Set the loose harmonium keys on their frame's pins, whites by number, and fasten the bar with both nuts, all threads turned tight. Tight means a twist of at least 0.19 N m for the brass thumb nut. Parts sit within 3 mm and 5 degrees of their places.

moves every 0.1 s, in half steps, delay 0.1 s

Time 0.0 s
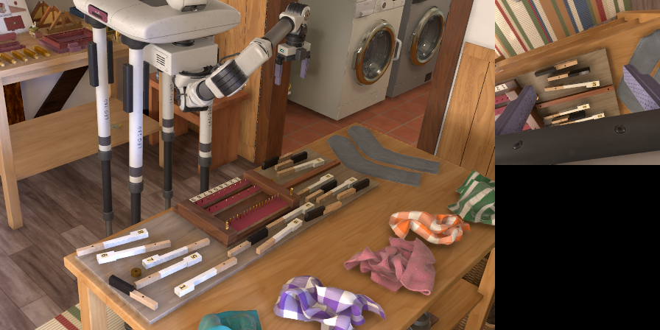C529 R552691732500600501576499565110e500666666

hold
B501498501
B503493502
B507485504
B510478506
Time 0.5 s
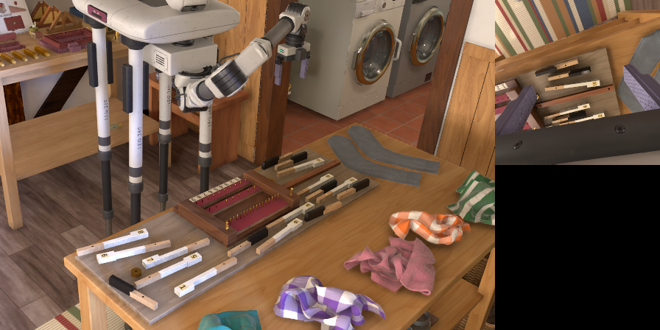C529 R551691731500600501576499565110e500666663

B513472508
B516467509
B518463511
B519461511
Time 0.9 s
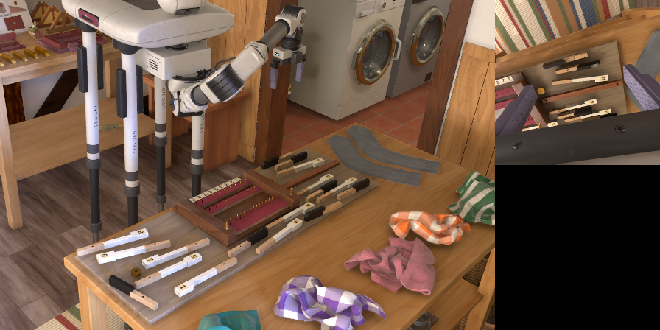C529 R546691720500600501574499567110e497666651

B519460511
B519461511
B518463511
B516466510
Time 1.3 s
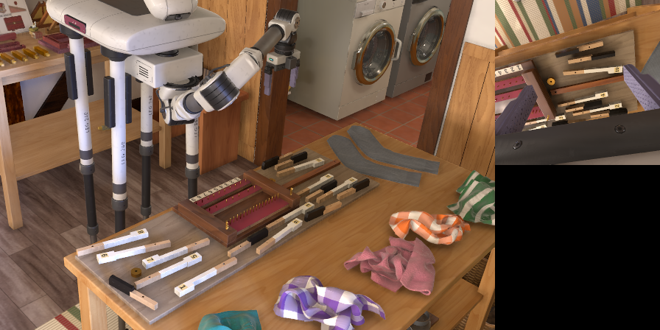C529 R541691706500600501572499570110e494666637

B514470509
B512476507
B509482505
B505490503
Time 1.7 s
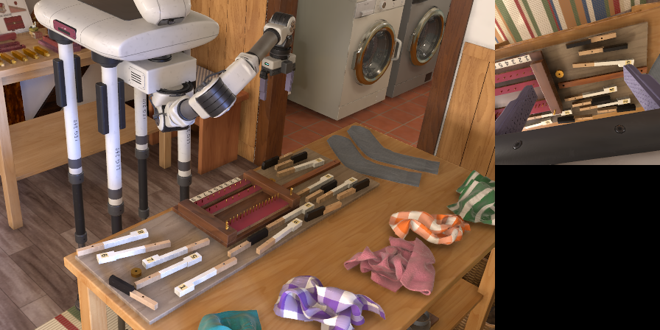C529 R538691698500600501570499571110e492666627

hold
hold
hold
hold
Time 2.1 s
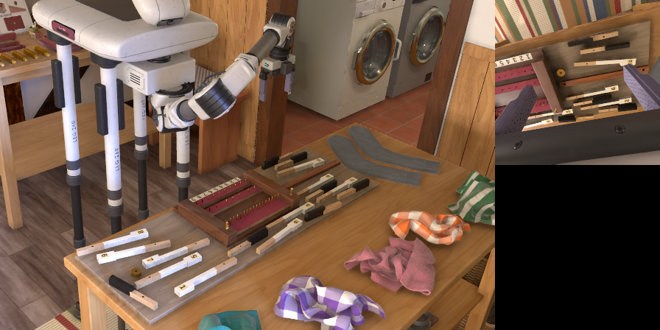C529 R538691698500600501570499571110e492666626

hold
hold
R498500491500504500500
R494500479500514500460
R486500450500532500460
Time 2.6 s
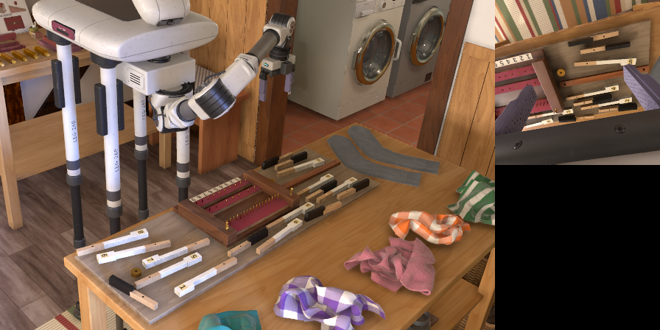C529 R537691696500600501572499569110e490666625

R476500419501552502460
R468500392503568500500
R464500378501576502460
R462500372501580502460
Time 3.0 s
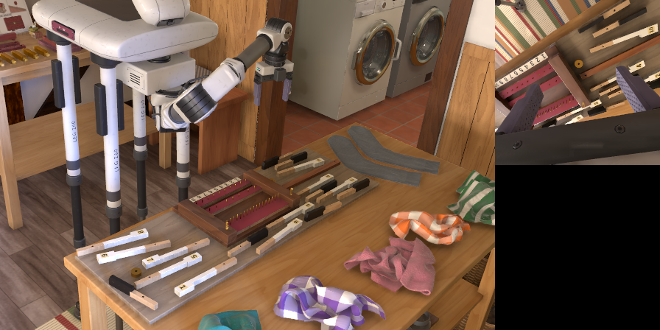C529 R532691678500600502594499535079e470669617

R463500371500582500460e381506485
R463500371500582500460e385502497
R465498372500582500461e397500505
R465498372502582499500e411502510
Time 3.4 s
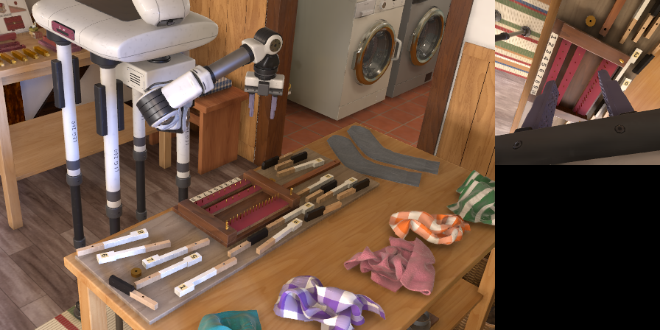C529 R524691650502600503597499475037e445670615

R463500371502582499500e422500514
R463502371500580500500e432496518
R463500371500580500500
R465500372499582498500
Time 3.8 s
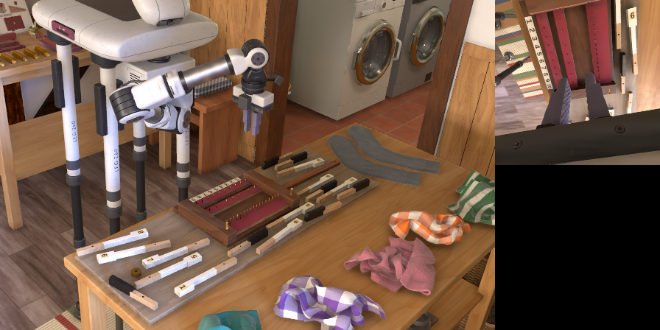C529 R516691622504600503565500424020e431670619

R466500371499582498500
R466500371499580498500
R465500369499580498500e497502500
R465500369498582497500e510510490
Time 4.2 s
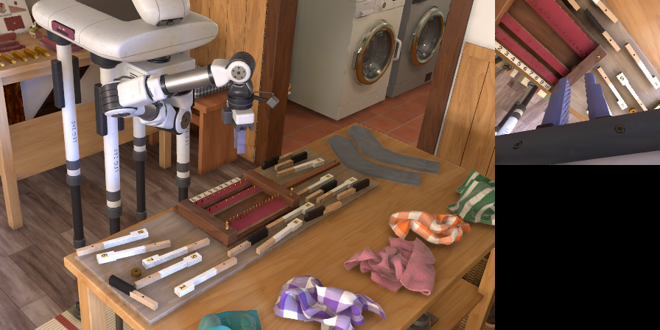C529 R510691598506600502517501402020e427668621

R468500370498582497500e520506489
R468500370497582500500e531498491
R467500372497580500500
R472510384496572498500
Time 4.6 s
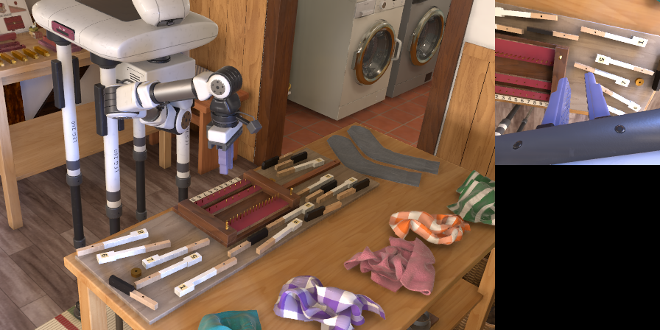C529 R501691567507600497451501413020e432669618

R477520403494560499500
R486524434496540501500
R495522465497520500500
R503514488
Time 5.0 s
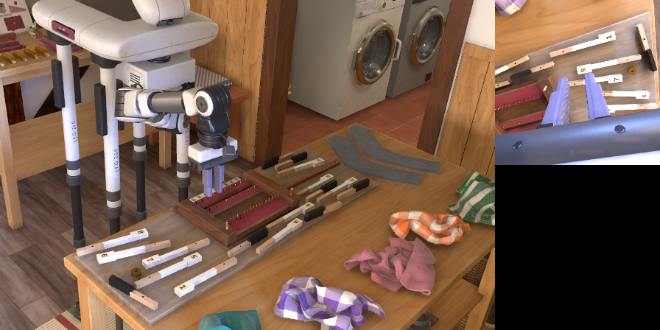C529 R496694550506600494422500437020e437671616

hold
hold
R503500500500500500500
hold
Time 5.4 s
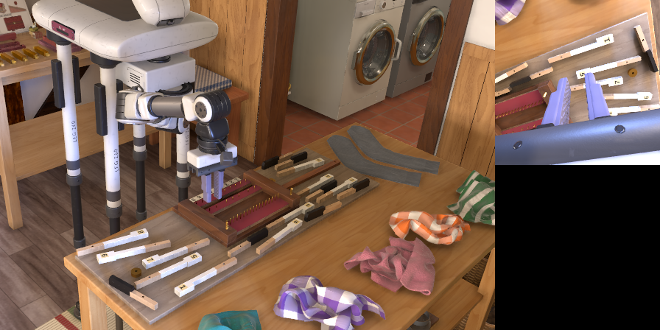C529 R496696548506600493421500439020e437672616

R501498502
R502494509
R505490519
R513490546496498498500
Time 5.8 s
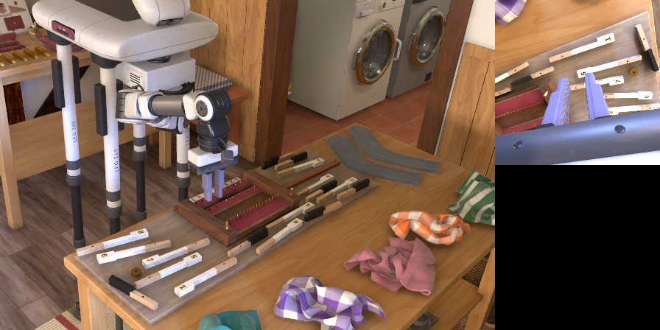C529 R496695550506600493421500439020e437671616

R520492573495498497500
R524494598493496495500e439492523
R530498612495496494500e443510515
R532500618495496494500e452520507
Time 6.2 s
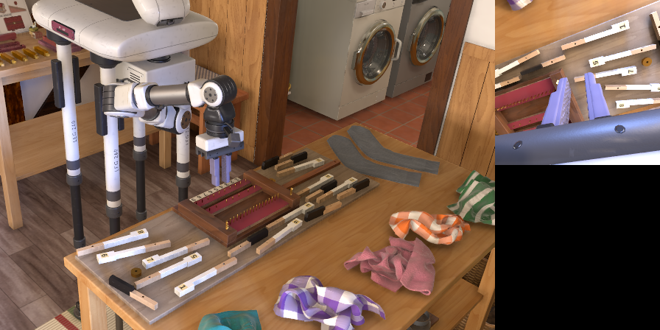C529 R501694569509599488422500437020e425670620

R532500618492496493500e466524502
R528498608493496495500e475514504
R524500591496498495500
R516500559499498496500
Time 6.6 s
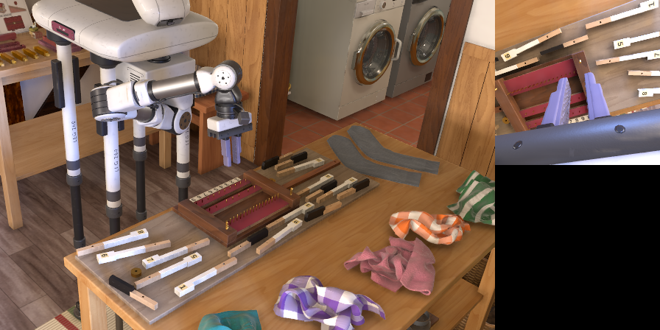C529 R507694592513598483424499436020e419672622

R509500531
R504500512
hold
hold
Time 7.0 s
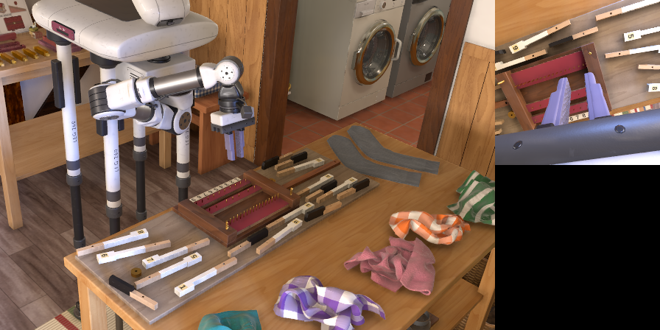C529 R509694596514598483424500435020e419672622

hold
R498500494500494500500
R497502487501486502503
R492514468504464505500
R489530448505442506500
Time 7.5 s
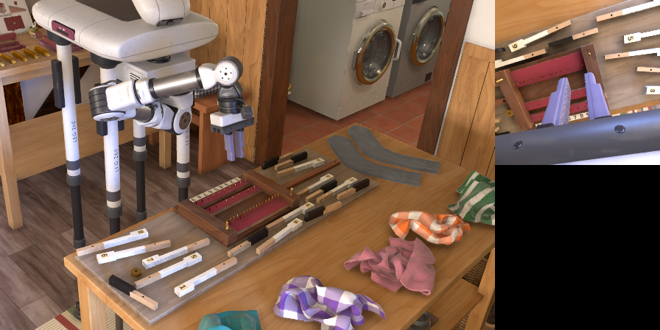C529 R508694594515598485429500429020e419675620

R484562428506426508500
R481588418506414511500e509554473
R478600415503408513500e511538481
R475600415500408513500e518526483
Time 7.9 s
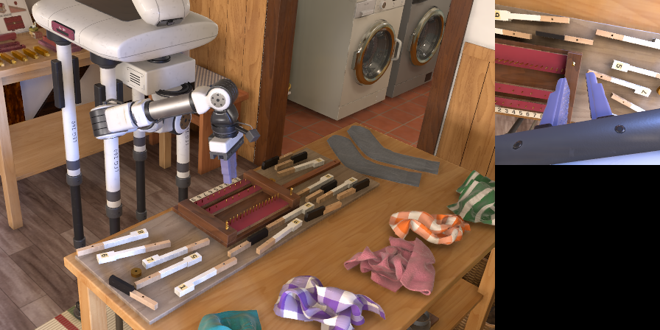C529 R504709578513599498479500402023e421686614

R477602413499408511500e522538480
R477602413499410511500e525536480
R479602422496418511500e525528483
R482594432493430508500e522526485
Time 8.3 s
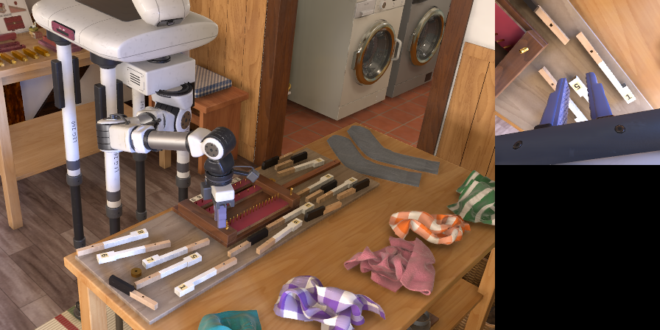C529 R500731560504600503543501410023e427693610

R487568454494454505500e514526489
R493540475497476502500
R498518491498490501500
hold
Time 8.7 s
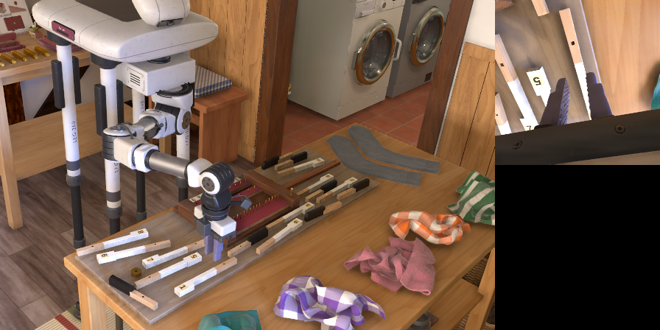C529 R497743552501600501567500426023e428697609

hold
R500498500
hold
hold
R502506499
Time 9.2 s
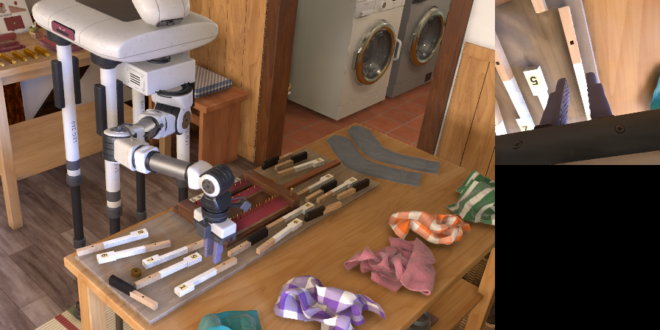C529 R497744551501600501568500427023e429697609

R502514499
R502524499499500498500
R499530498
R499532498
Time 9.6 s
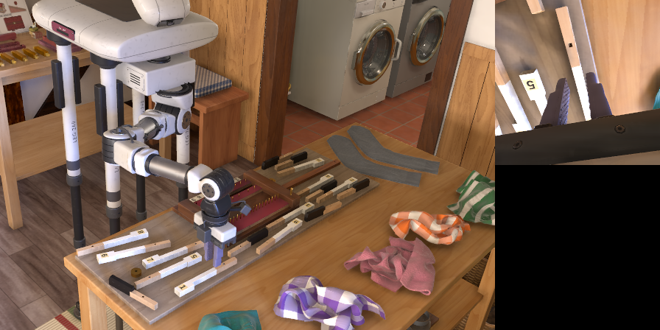C529 R497748551501600500568499427023e428700609

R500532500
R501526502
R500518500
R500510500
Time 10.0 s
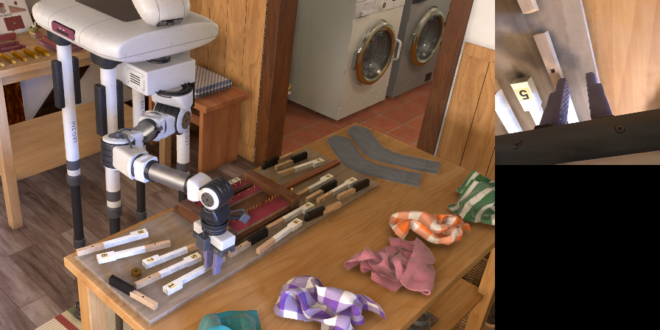C529 R498753551501600500568499427023e427702608

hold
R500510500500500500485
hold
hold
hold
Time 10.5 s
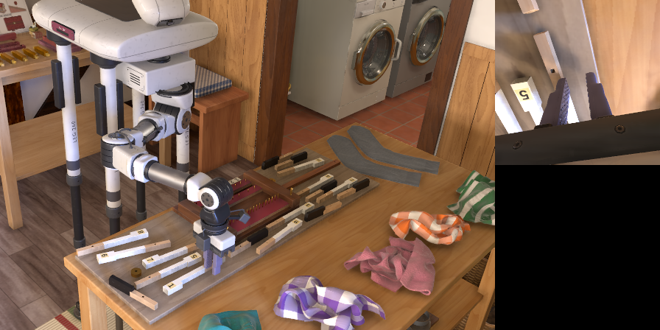C529 R497753551501600500568499427016e427702608

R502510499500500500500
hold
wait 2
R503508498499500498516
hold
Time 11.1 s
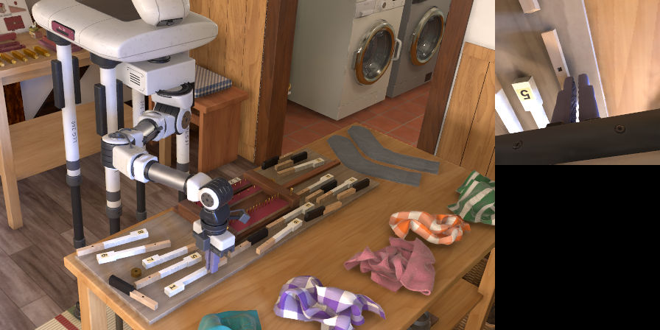C529 R497753551501600500568500427005e427702608

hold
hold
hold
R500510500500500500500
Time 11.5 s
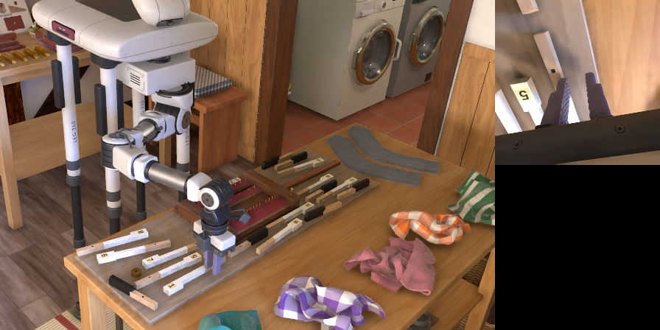C529 R498753551501600500568499427021e427702608

R500504500
R500498500
R500480500
R500456500
R500450500
